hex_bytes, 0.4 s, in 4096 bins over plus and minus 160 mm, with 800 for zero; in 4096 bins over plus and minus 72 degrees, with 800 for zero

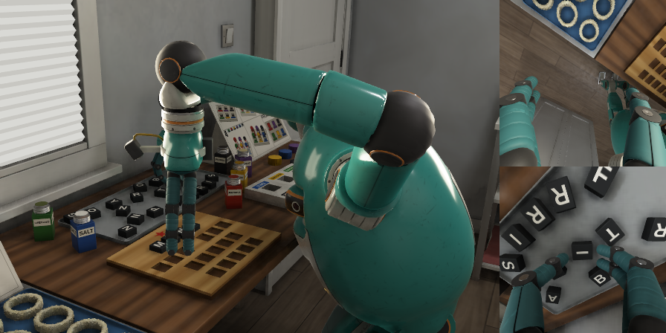R -220 558 1522, 0 100 0, -88 0 -48, 41, tips 0 -30 146, 12 28 146, -12 29 146. L -91 348 749, 0 100 0, -2 0 100, 126, tips 0 75 145, 12 -74 147, -12 -74 147. Base. Camera 606, 1 32 95, 100 -2 0

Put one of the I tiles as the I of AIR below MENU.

80C7E0908800800800B818008287FA8007EF8018007F0801800800800800800800000800800800800800800800800800800800800
